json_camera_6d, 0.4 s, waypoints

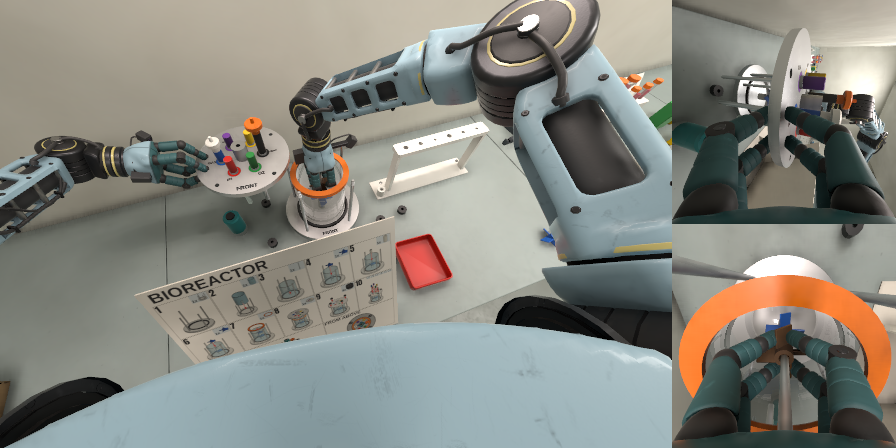R -41 -108 629, 0 48 88, 34 83 -45, 4, tips 19 -10 130, 19 10 130, -19 10 131, -19 -9 130. L -303 -134 548, 91 -6 42, 33 -53 -78, 6, tips 19 7 129, 19 -15 130, -19 -15 131, -19 7 130. Base. Camera 629, 0 -48 -88
{"right": {"position": [-0.041, -0.108, 0.629], "rotation": [0.940, -0.299, 0.162, 0.340, 0.827, -0.448], "gripper": 0.004, "thumb": [0.019, -0.010, 0.130], "index": [0.019, 0.010, 0.130], "middle": [-0.019, 0.010, 0.131], "ring": [-0.019, -0.009, 0.130]}, "left": {"position": [-0.303, -0.134, 0.548], "rotation": [-0.273, -0.844, 0.462, 0.326, -0.533, -0.781], "gripper": 0.006, "thumb": [0.019, 0.007, 0.129], "index": [0.019, -0.015, 0.130], "middle": [-0.019, -0.015, 0.131], "ring": [-0.019, 0.007, 0.130]}, "base": [0.000, 0.000, 0.000]}

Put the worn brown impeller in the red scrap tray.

{"right": {"position": [-0.039, -0.156, 0.538], "rotation": [0.940, -0.299, 0.162, 0.340, 0.827, -0.448], "gripper": 0.000, "thumb": [0.019, 0.003, 0.124], "index": [0.019, -0.009, 0.120], "middle": [-0.019, -0.011, 0.119], "ring": [-0.019, 0.010, 0.120]}, "left": {"position": [-0.303, -0.134, 0.547], "rotation": [-0.273, -0.843, 0.464, 0.329, -0.534, -0.779], "gripper": 0.000, "thumb": [0.019, -0.015, 0.117], "index": [0.019, 0.025, 0.100], "middle": [-0.019, 0.027, 0.098], "ring": [-0.019, -0.024, 0.109]}, "base": [0.000, 0.000, 0.000]}
